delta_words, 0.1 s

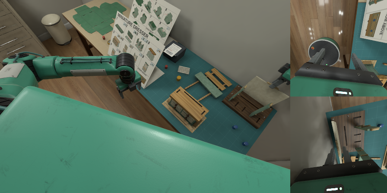R 665 578 375, 0 100 0, -75 0 -66, 26. L -77 609 349, 0 100 0, 85 0 53, 90. Base. Camera 751, 0 89 47, 100 0 0

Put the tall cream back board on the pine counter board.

R right 2 down 22 near 1 L right 0 B500500500
